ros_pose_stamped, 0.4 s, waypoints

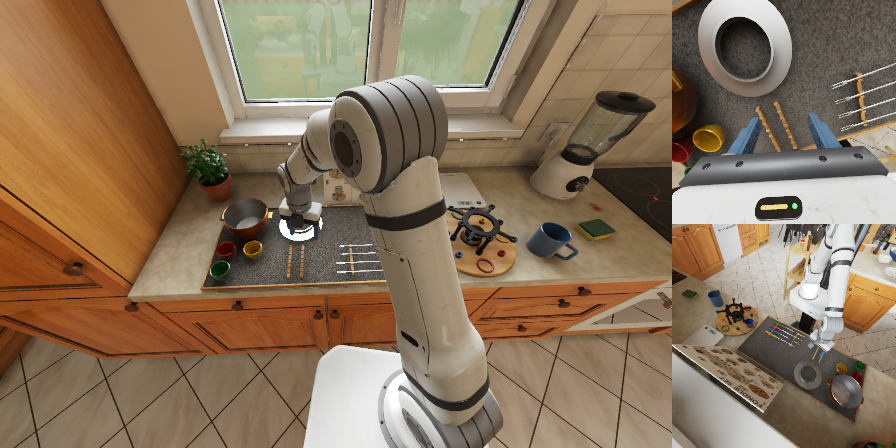R 464 321 98, 1 0 -100, -10 -99 0, 69. Base. Camera 1 160 687, 66 9 -75, 13 -99 0
pose: {position: {x: 0.4644, y: 0.3213, z: 0.0982}, orientation: {x: 0.999, y: -0.052, z: 0.003, w: 0.000}}
gripper: {position: 0.0686}
base: {forward: 0.0000, left: 0.0000, turn_left: 0.000}

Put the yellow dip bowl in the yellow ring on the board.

pose: {position: {x: 0.4293, y: 0.4779, z: 0.0967}, orientation: {x: 0.997, y: 0.080, z: 0.003, w: 0.000}}
base: {forward: 0.0001, left: 0.0000, turn_left: 0.000}
